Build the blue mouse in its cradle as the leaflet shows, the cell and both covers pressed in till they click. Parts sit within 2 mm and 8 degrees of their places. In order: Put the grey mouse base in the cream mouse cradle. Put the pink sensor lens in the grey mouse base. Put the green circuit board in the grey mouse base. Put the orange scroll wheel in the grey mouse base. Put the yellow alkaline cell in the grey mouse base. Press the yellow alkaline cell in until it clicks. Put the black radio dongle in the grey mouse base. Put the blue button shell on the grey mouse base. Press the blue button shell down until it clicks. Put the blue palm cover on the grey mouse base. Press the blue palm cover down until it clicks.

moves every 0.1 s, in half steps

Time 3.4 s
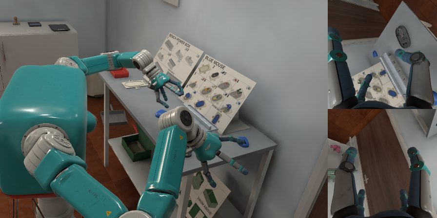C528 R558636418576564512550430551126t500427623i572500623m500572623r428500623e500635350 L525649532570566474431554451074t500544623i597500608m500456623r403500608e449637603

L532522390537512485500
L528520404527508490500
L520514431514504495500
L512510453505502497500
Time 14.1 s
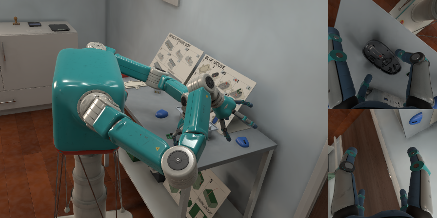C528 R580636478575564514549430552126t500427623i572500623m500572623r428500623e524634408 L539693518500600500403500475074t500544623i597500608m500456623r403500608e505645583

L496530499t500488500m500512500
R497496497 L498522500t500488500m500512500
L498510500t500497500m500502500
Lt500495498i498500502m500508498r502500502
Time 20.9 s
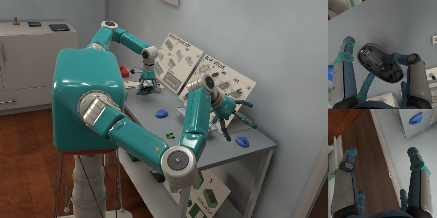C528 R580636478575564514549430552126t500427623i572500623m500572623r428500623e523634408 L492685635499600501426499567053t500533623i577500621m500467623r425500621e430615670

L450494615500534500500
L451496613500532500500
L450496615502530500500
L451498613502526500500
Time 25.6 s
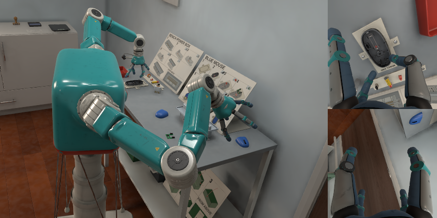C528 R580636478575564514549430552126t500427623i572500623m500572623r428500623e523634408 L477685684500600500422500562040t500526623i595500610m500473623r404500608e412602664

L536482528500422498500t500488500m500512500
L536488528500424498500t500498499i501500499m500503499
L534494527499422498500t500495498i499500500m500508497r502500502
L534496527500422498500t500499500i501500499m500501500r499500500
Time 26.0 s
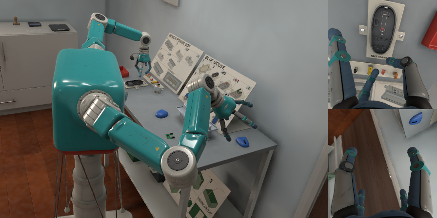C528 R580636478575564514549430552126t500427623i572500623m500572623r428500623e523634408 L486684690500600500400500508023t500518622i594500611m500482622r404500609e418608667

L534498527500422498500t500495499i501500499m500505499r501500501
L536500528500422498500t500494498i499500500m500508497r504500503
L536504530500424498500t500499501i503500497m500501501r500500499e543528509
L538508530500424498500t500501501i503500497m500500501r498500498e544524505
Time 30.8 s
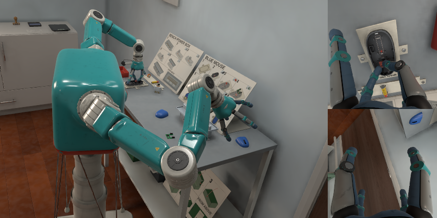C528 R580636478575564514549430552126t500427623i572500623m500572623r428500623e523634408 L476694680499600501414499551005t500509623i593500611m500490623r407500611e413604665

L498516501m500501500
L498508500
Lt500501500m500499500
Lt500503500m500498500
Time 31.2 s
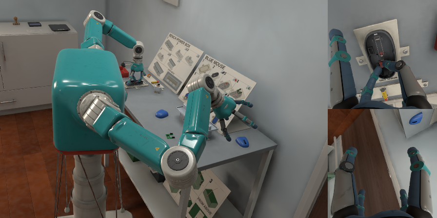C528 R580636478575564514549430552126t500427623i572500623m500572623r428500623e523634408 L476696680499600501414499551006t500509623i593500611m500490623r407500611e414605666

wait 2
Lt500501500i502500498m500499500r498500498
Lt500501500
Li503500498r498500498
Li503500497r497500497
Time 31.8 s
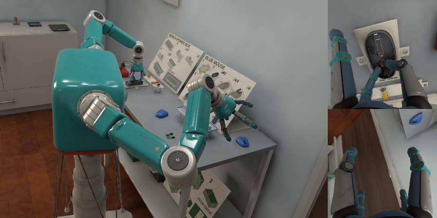C528 R580636478575564514549430552126t500427623i572500623m500572623r428500623e523634408 L476696680499600501414499551011t500512623i593500611m500488623r407500612e414605666

hold
L500494500
L501482496
L501468488t500505500m500495500
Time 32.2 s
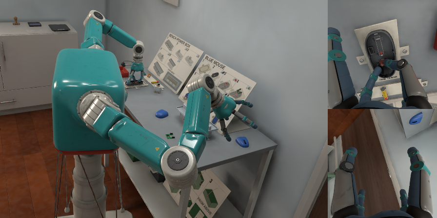C528 R580636478575564514549430552126t500427623i572500623m500572623r428500623e523634408 L476694680499600501414499551011t500512623i596500609m500488623r407500611e413604666

L506468460500502500500t500513500m500487500
L513478431500504500500t500517500m500483500
L518488403500510500500
L523492384498514500500
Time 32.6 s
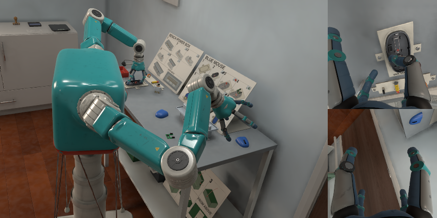C528 R580636478575564514549430552126t500427623i572500623m500572623r428500623e523634408 L478689666499600501416499554041t500528623i596500608m500474623r407500611e413602665

L523496374498516500500m500496500
L524500372498518500500
L523500374498520500500e553548519
L525500374498522501500e576560519
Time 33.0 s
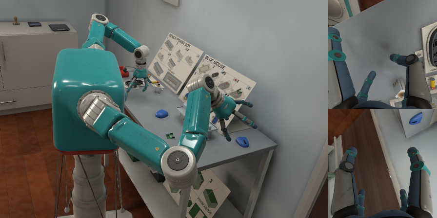C528 R580636478575564514549430552126t500427623i572500623m500572623r428500623e523635408 L483689639500600501424499566047t500530623i596500608m500470623r407500611e421610668

L528500373498524501500e596572514
L529500375498524500500
L533500376500524500500
L538498375500524500500
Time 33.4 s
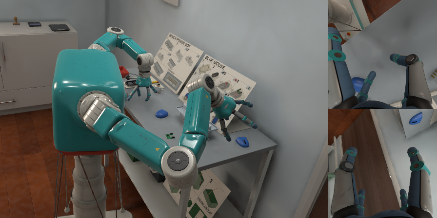C528 R580636478575564514549430552126t500427623i572500623m500572623r428500623e524635408 L489689611500600501438499578047t500530623i596500608m500470623r407500611e445627669

L539500376498526501500
L543500379498526501500
L547498380498524500500
L552498383498522500500e614524407
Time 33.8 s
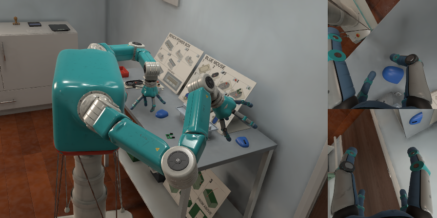C528 R580636478575564514549430552126t500427623i572500623m500572623r428500623e524635408 L498689585500600501454499589047t500530623i596500608m500470623r407500611e476639654

L555498386498522500500e599514401
L560498385499522498500e588508396
L561500388500518498500
L560502391500516500500
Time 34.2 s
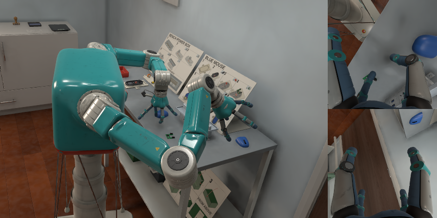C528 R580636478575564514549430552126t500427623i572500623m500572623r428500623e523634408 L511689560500600501468499595047t500530623i596500608m500470623r407500611e496641631

L553504404498512500500
L542508422499508498500
L525514451
L512518478
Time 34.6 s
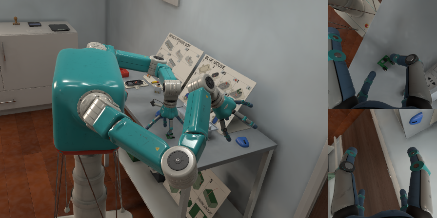C528 R580636478575564514549430552126t500427623i572500623m500572623r428500623e523634408 L520691542500600501475499597047t500530623i596500608m500470623r407500611e503642614

L504512493
hold
hold
hold
hold
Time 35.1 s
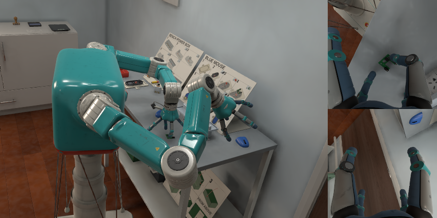C528 R580636478575564514549430552126t500427623i572500623m500572623r428500623e523634408 L521693541500600500475500597047t500530623i596500608m500470623r407500611e503643613

hold
L511512507
L524524512t500497500m500504500
L526524513t500491500m500505500
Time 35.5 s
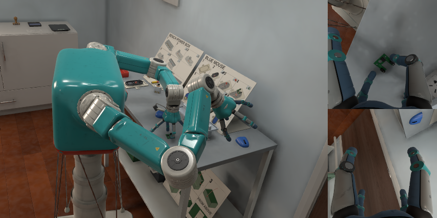C528 R580636478575564514549430552126t500427623i572500623m500572623r428500623e523634408 L524697543500600500474500597044t500529623i596500608m500471623r407500611e502644613

L519516507t500496500
L510508502t500496500m500505500
Lt500497500m500505500
Lt500497499i499500501m500504499
Lt500496499i496500503m500506498r500500499
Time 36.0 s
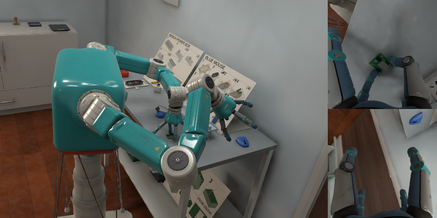C528 R580636478575564514549430552126t500427623i572500623m500572623r428500623e523634408 L526699543500600500475500597034t500523623i596500609m500476623r407500611e502645613

L496498501i495500504r502500501
L484486498t500495499i495500504m500507498r502500502
L473474493i496500503r501500501
L471464491i495500503
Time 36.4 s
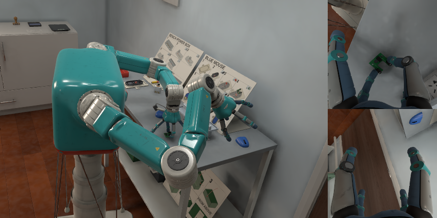C528 R580636478575564514549430552126t500427623i572500623m500572623r428500623e523634408 L523695543500600500475500597033t500523623i590500613m500476623r411500615e502644614

L476460498500498500500i495500503
L478456521
L478456548
L474462578500498502500
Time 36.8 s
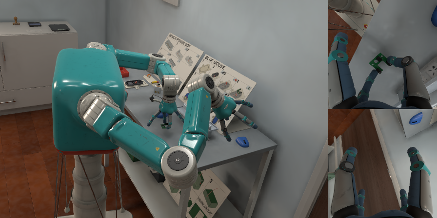C528 R580636478575564514549430552126t500427623i572500623m500572623r428500623e523634408 L518687550501600500474500596033t500523623i586500615m500476623r411500614e501640619

L466474601500496502500
L462486612500496500500
L461492616500496500500
L463496614502496500500
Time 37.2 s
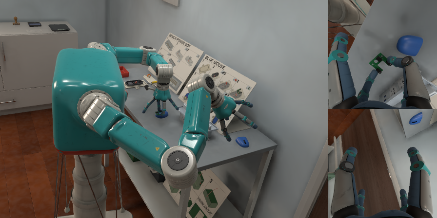C528 R580636478575564514549430552126t500427623i572500623m500572623r428500623e523634408 L511684575501600500470501595033t500523623i586500615m500476623r411500614e489638642

L463498614502494500500
L463498614500494502500
L463496614500494500500i499500501r501500500
L463496614502494500500
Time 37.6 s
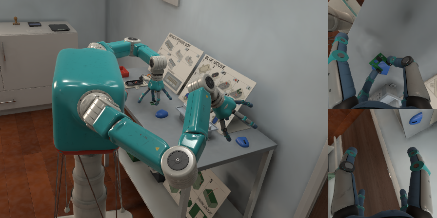C528 R580636478575564514549430552126t500427623i572500623m500572623r428500623e523634408 L503684600500600500466500594033t500523623i586500616m500476623r412500615e466634661

L462496616502494500500
L462496616500494500500i498500502r504500502
L462496616500494500500i498500502r505500503
L462496616502494500500
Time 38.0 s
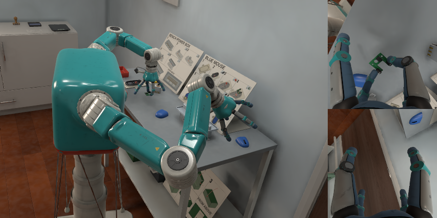C528 R580636478575564514549430552126t500427623i572500623m500572623r428500623e523634408 L496684626500600500462500592033t500523623i584500617m500476623r416500617e440623670

L462496616502494500500
L463494614502494500500
L463494614502494499500
L462496616
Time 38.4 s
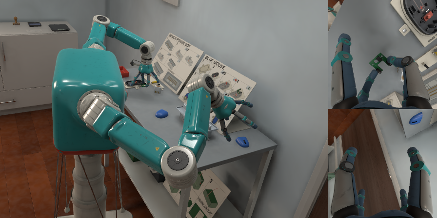C528 R580636478575564514549430552126t500427623i572500623m500572623r428500623e523634408 L488684652500600500457500590033t500523623i584500618m500476623r417500618e421611669

L462496616502496500500
L463498612
L464502609500496500500
L469506591
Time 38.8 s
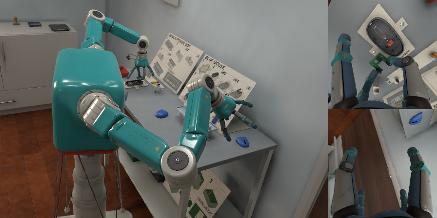C528 R580636478575564514549430552126t500427623i572500623m500572623r428500623e523634408 L481685676500600500454501589033t500523623i584500618m500476623r417500618e414604666

L477510566502500500500
L487516536
L495522513
L497514503
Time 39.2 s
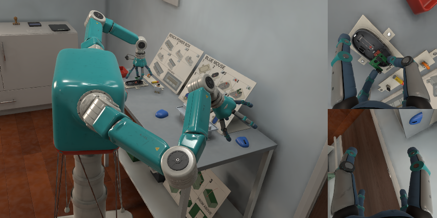C528 R580636478575564514549430552126t500427623i572500623m500572623r428500623e523634408 L479690683500600500455500589033t500523623i583500618m500476623r417500618e414605666

hold
hold
L500498498
L500500500
L498510500500498500500
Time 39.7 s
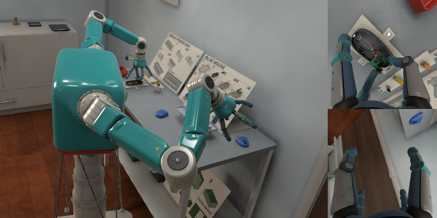C528 R580636478575564514549430552126t500427623i572500623m500572623r428500623e523634408 L479690683500600500455500589033t500523623i583500618m500476623r417500618e414605666

L496522499
L499522498
L498516500t500496498m500505498
L498508500t500499500m500501500
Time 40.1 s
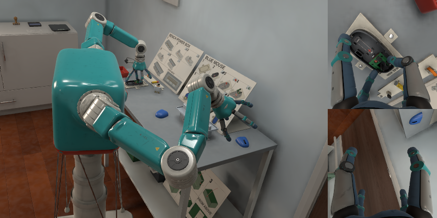C528 R580636478575564514549430552126t500427623i572500623m500572623r428500623e523634408 L479695683500600500454500589033t500523623i583500618m500476623r417500618e415607667

Lt500501500m500499500
Lt500502500m500498500
Lt500503500m500497500
Lt500503500m500497500
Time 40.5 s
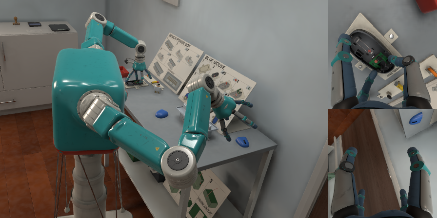C528 R580636478575564514549430552126t500427623i572500623m500572623r428500623e523634408 L479695683500600500454500589038t500526623i583500618m500474623r417500618e415608667

hold
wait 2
Li504500497r496500497
Li508500494r492500495
Li510500493r490500493
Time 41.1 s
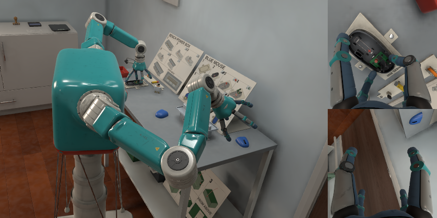C528 R580636478575564514549430552126t500427623i572500623m500572623r428500623e523634408 L479695683500600500454500589042t500527624i586500616m500472623r414500616e415608667

Li509500494r491500494
L500494500498498500500
L500478500498496500500i503500498r497500497
L501462504500492500500t500496500i502500498m500504500r498500498
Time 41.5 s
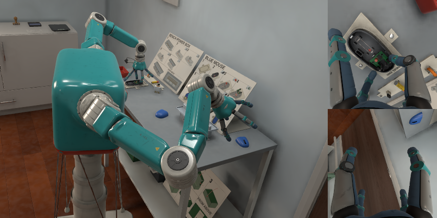C528 R580636478575564514549430552126t500427623i572500623m500572623r428500623e523634408 L479694683500600499453501588042t500527624i594500610m500472623r405500609e415607667

L508460517500474500500t500496499m500505499r500500499
L517468531500454500500t500497500m500503500r498500498
L521480540498438500500t500496499m500504499r498500498
L522486543499430498500t500495498i496500504m500506498r500500499
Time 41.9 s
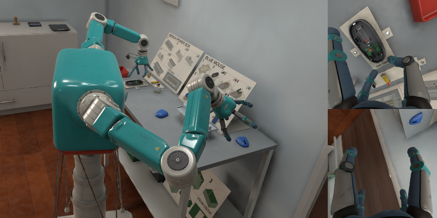C528 R580636478575564514549430552126t500427623i572500623m500572623r428500623e523634408 L482687689500600499428500569033t500523623i596500609m500476623r407500611e417608667

L519492540498428500500t500501500i501500500m500500501r497500497
L519494540500426500500m500498501
L521496540500426500500t500503501r494500495e532518506
L519498540498426500500e533522506
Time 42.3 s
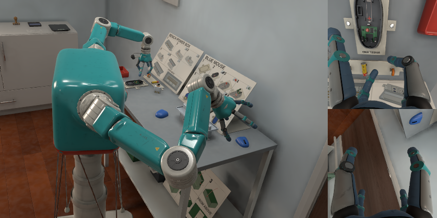C528 R580636478575564514549430552126t500427623i572500623m500572623r428500623e523635408 L487686698499600498402500520033t500523623i595500609m500477623r407500612e423614669

L521498540500428500500r497500497e535530507
L518502542500430500500e536530505
L520504542500438500500e541528502
L519508538500450500500r499500499e545530503
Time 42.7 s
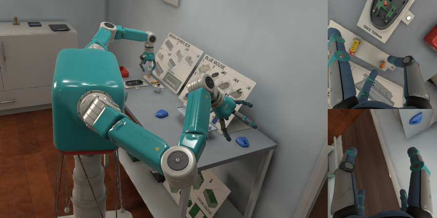C528 R580636478575564514549430552126t500427623i572500623m500572623r428500623e523635408 L492687707500600497405499468034t500524623i595500610m500476623r405500609e431620670

L514514526500470500500e535524501
L507518514500486500500
L500512506
hold
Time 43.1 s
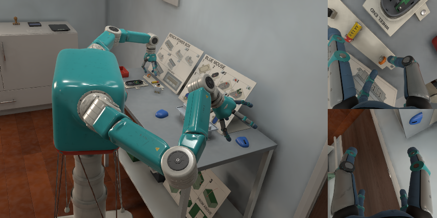C528 R580636478575564514549430552126t500427623i572500623m500572623r428500623e523635408 L495690711500600496411498454034t500524623i595500610m500476623r404500608e437624670

L498498500
hold
L500500500
L500512500502502499500
L500524500505502497500t500496500i501500499m500504500
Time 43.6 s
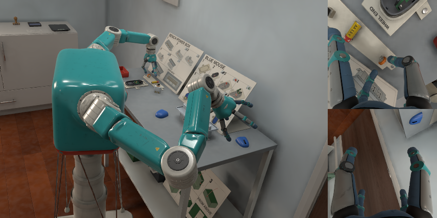C528 R580636478575564514549430552126t500427623i572500623m500572623r428500623e523634408 L495692711500600497411499455034t500524623i595500610m500476623r404500608e436625670

L500524500t500493500m500506500
L500518502t500496499i499500500m500506498r502500502
L500510502t500498500i501500499m500503500r500500501
Lt500496500i502500498m500504500
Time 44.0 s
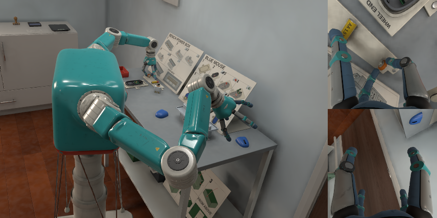C528 R580636478575564514549430552126t500427623i572500623m500572623r428500623e523635408 L495697711501600498411500455023t500519623i593500611m500482622r404500609e437626670

Lt500501501
Lt500501500m500504500
L500496500t500497498i502500498m500504498
L499482498t500494497i499500500m500505497r502500501
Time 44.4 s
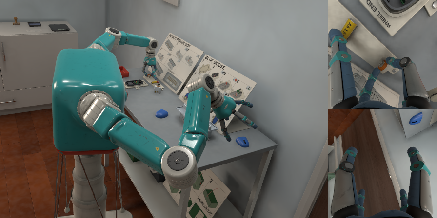C528 R580636478575564514549430552126t500427623i572500623m500572623r428500623e523635408 L495697711501600498411500455021t500519623i593500611m500484623r406500610e437626670

L497464495t500493498i498500502m500505497r503500503
L491450485t500495499i498500502r503500503
L486444472i499500501m500506498r502500502
L475452452i499500501
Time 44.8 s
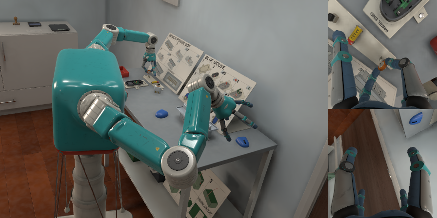C528 R580636478575564514549430552126t500427623i572500623m500572623r428500623e523635408 L494687708501600499411500455019t500517623i590500614m500484622r410500614e432621670

L465468433
L459484417
L456496413
L460506422
